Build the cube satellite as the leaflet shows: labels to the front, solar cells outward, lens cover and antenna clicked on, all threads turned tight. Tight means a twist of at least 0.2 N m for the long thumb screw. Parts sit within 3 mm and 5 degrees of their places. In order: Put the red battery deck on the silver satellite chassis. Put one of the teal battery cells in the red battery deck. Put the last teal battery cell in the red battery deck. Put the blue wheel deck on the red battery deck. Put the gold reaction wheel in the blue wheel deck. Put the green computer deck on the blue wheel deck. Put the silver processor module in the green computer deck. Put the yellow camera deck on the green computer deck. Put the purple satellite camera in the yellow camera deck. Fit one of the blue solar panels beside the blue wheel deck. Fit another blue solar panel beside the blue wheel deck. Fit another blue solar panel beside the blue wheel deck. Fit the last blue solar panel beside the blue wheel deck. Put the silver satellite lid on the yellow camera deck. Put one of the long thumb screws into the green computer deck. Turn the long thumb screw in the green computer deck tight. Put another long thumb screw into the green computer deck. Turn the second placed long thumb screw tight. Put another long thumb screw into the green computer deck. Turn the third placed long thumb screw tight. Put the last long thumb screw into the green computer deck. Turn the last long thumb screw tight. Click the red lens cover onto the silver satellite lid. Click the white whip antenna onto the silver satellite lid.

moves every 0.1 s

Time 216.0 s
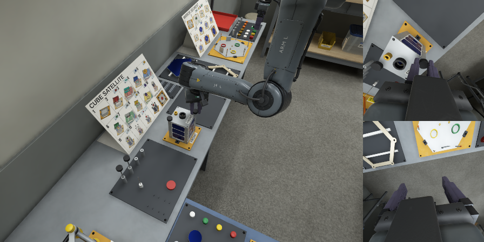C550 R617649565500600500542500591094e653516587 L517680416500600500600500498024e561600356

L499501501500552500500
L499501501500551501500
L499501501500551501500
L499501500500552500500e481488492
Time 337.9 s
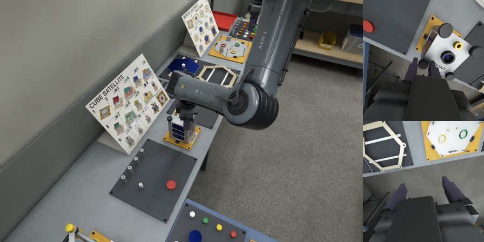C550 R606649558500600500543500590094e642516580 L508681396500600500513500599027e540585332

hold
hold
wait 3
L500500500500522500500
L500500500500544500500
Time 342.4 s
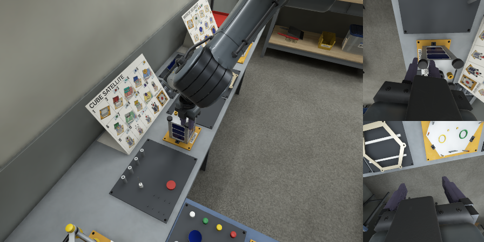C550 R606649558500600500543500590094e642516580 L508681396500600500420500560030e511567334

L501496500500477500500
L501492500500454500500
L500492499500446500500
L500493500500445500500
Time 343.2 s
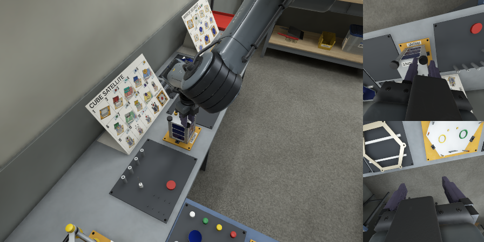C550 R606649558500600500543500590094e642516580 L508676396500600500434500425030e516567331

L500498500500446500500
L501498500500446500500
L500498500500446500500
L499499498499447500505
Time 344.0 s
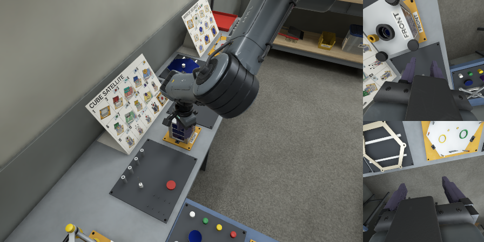C550 R606649558500600500543500590094e642516580 L503680381500600500562499421045e521564325

L487529457500469500500
L487531457500470501504
L487531458500470501500
L487532459500470500504
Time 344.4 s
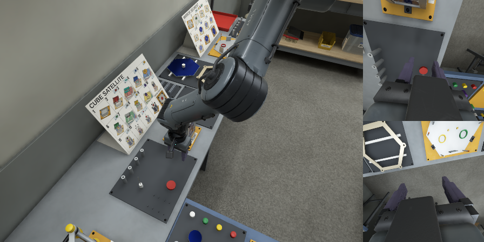C550 R606649558500600500543500590094e642516580 L497694362500600500591500458053e525565323

L487532459500471500500
L487532459500471500503
L488529462500473500500
L490524468500477501500
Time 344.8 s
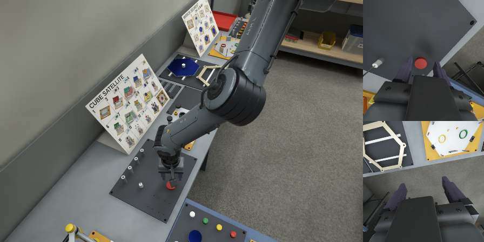C550 R606649558500600500543500590094e642516580 L491707345501600501600499500056e528573327

L495514482499486501500
L499504495
L499500500
hold
hold
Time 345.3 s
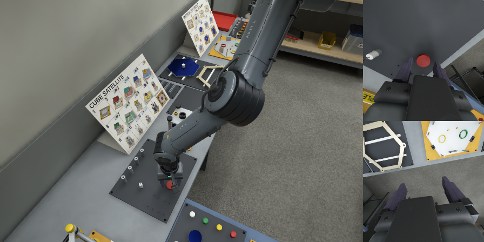C550 R606649558500600500543500590094e642516580 L491710342500600500600500508056e529576329

Le504503500
Le512508500
L500500500e518512502
L500500500e519514503
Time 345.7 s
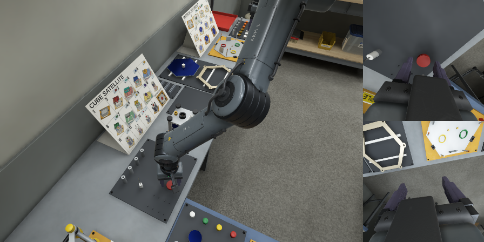C550 R606649558500600500543500590094e642516580 L490709342500600500600500508056e533579329

Le519514504
Le520515506
L500500500e520516508
Le520516510
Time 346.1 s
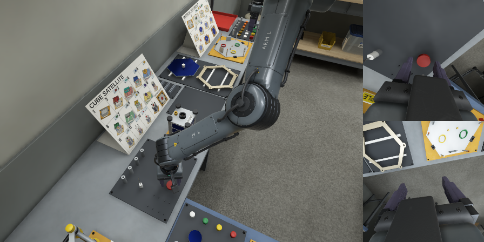C550 R606649558500600500543500590094e642516580 L490709342500600500600500508056e542586332

Le519516512
Le518516515
Le518517517
Le517517518
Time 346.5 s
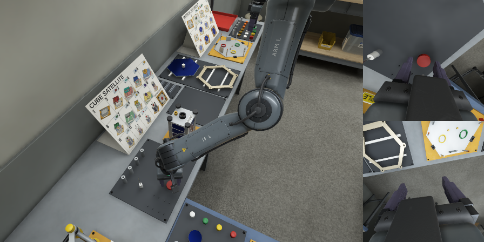C550 R606649558500600500543500590094e642516580 L490709342500600500600500508056e550593338

L500500500500500500500e516516519
L499500500e514516521
Le513515523
Le512514524
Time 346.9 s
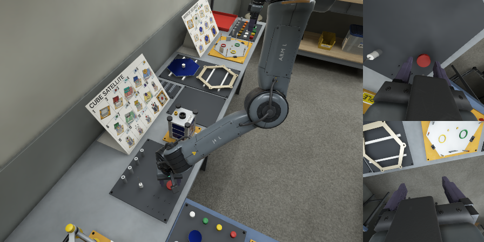C550 R606649558500600500543500590094e642516580 L490709342500600500600500508056e557600347

Le510513525
Le509512526
Le507511526
Le506510526
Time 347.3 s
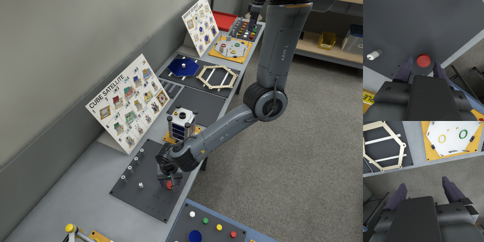C550 R606649558500600500543500590094e642516580 L490709342500600500600500508056e560606359

Le504509526
L500500500e502508526
Le501507525
hold
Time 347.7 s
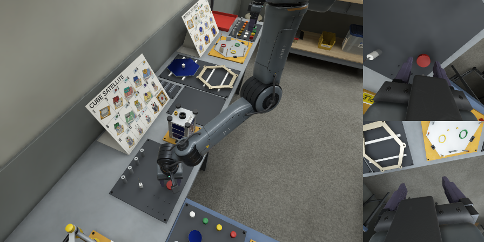C550 R606649558500600500543500590094e642516580 L490710342500600501600500508056e561609370

L500500500
hold
hold
L500501500
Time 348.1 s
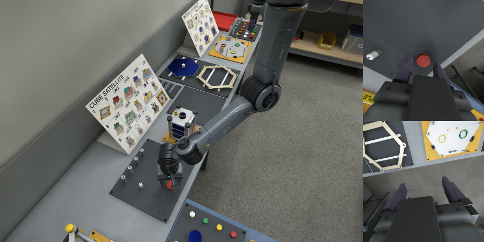C550 R606649558500600500543500590094e642516580 L490710342500600500600500508056e562609371

L500505498
L500509498
L500512499
L500512499
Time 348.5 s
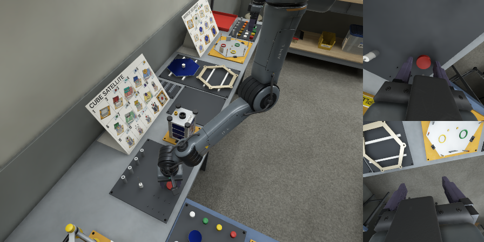C550 R606649558500600500543500590094e642516580 L490713342500600500600500508056e559609369

hold
L500501500
hold
L500501500500500500460
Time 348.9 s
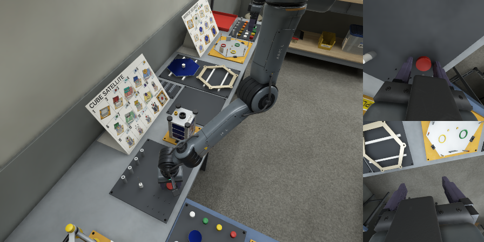C550 R606649558500600500543500590094e642516580 L491715341500600500600500508056e559609369

L500500500500500500460
L500500500500500500460
L500500500500500500460e500501504
L500500500500500500462
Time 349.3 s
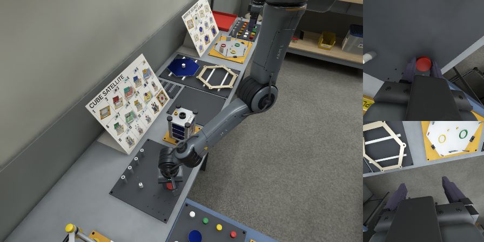C550 R606649558500600500543500590094e642516580 L491715341500600500600500508038e558609370

hold
hold
hold
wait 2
L499484506500499500500
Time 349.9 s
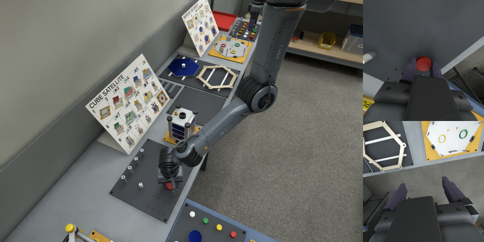C550 R606649558500600500543500590094e642516580 L491715341500600500600500508038e558609370

L498469514500497500500
L496467527500493500500
L494470539500489500500
L493471546500487500500
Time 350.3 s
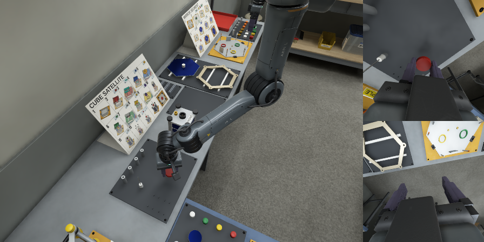C550 R606649558500600500543500590094e642516580 L489701353500600500598501518038e567611379

L494472547500487500500
L494472546501487500500
L496472547501487499500
L502472547500487499500
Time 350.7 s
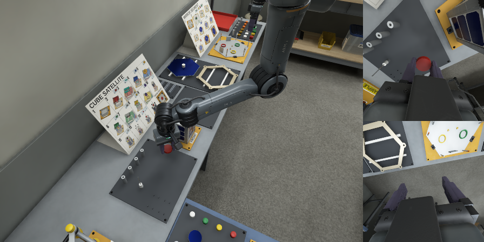C550 R606649558500600500543500590094e642516580 L487689373500600500593500538038e573611388

L510472546500487500500
L517473543500487500500
L520476543501487500500
L522485545501486500500
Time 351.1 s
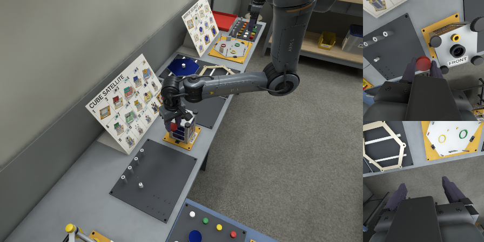C550 R606649558500600500543500590094e642516580 L493676393499600500583501555038e583609388

L523495546500486500500
L520503538500488499500
L514507527501492499500
L507505515501496500500
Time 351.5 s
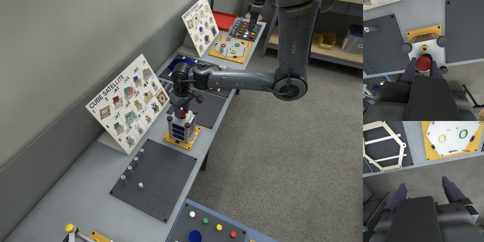C550 R606649558500600500543500590094e642516580 L502677410500600500572500569038e587607381

hold
hold
hold
hold
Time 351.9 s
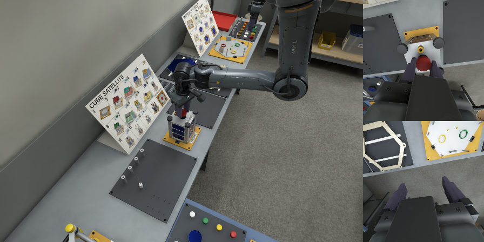C550 R606649558500600500543500590094e642516580 L503677411500600500571500570038e587607381

hold
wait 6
L500502499
L500504498500500499500
L500505499
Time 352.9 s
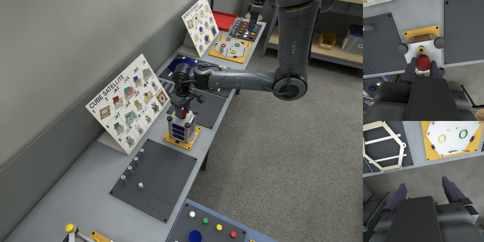C550 R606649558500600500543500590094e642516580 L503678410501600500571499570038e587607381

L500505500
L501505500
L501505500
L501506499499500500500
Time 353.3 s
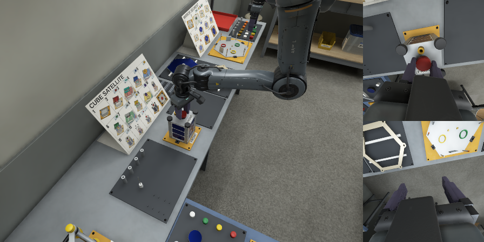C550 R606649558500600500543500590094e642516580 L503680410501600500571499570038e587607382

L500504499
hold
hold
L500502500
L500505500
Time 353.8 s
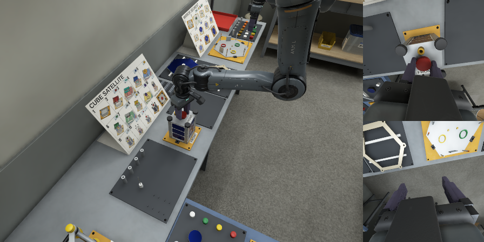C550 R606649558500600500543500590094e642516580 L503680410501600500571500570038e586608381

L500507500
L500509500
L500508499
L500508499
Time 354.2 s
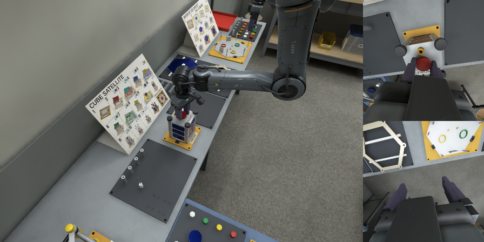C550 R606649558500600500543500590094e642516580 L503681410501600500572499570038e586608382

hold
hold
L500505499
L500503499
L500500499
L500498499
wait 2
L500498499500500500510
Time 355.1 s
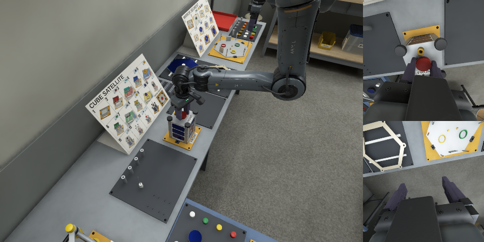C550 R606649558500600500543500590094e642516580 L503681410501600500572499570038e586608382

L500498499500500500508
hold
hold
hold
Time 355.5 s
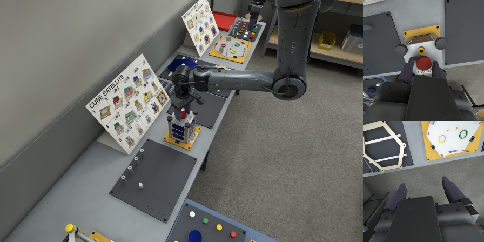C550 R606649558500600500543500590094e642516580 L503680410501600500571499570048e587608382

hold
hold
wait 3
L499485499
L497471495500499500497
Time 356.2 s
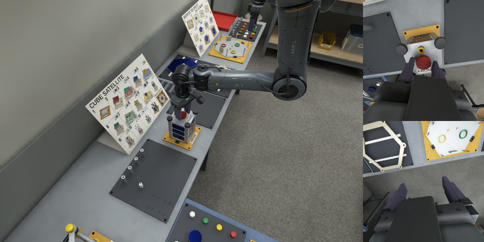C550 R606649558500600500543500590094e642516580 L503677410501600500571499570046e587607381

L489475482500497500500
L480487468500495500500
L475497460500494500500
L474505458499494500500
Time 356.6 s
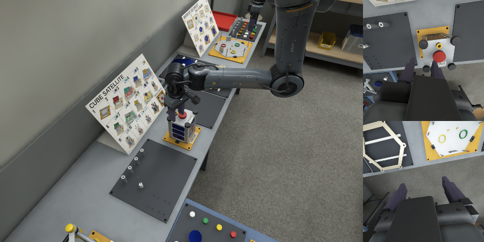C550 R606649558500600500543500590094e642516580 L495670398501600501567499574043e584608387

L474509457499494500497
L474510456499494501495
L474510457499494501500
L474509457499494500500
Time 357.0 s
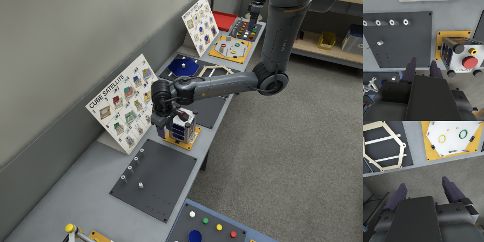C550 R606649558500600500543500590094e642516580 L483675379500600500559500580038e572611391

L473509457500494500500
L474509457500494501496
L475509457499494501500
L474509457499494500500
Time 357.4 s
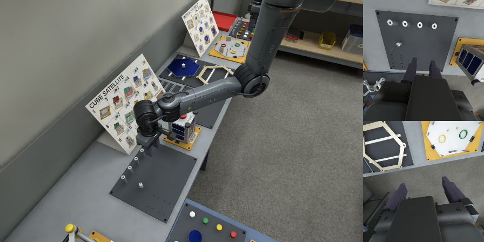C550 R606649558500600500543500590094e642516580 L472679360500600500552500586034e557611388

L474509457499494500500
L475511459500494501500
L481515468500495501500
L487516479499497500500e477492489
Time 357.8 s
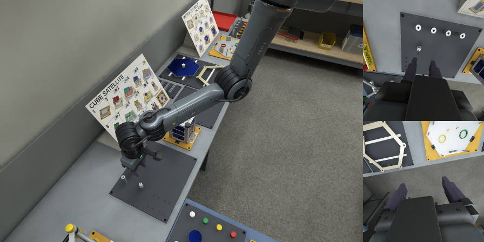C550 R606649558500600500543500590094e642516580 L461684342500600501544499590034e541608380

L495511490
L499504498
hold
hold
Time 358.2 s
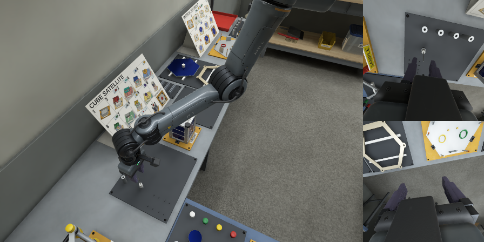C550 R606649558500600500543500590094e642516580 L460687340500600500543500590034e537607378

hold
hold
hold
L500514500
L500528499501499500500
